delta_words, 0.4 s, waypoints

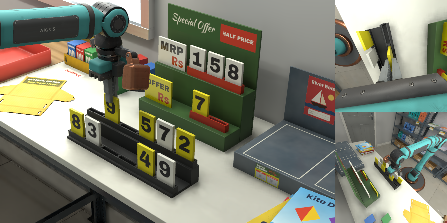R -146 703 1376, 0 100 0, 68 0 73, 7. Camera 844, 1 48 88, 100 -1 0

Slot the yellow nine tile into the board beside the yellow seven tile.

R right 27 up 68 away 20 close 7
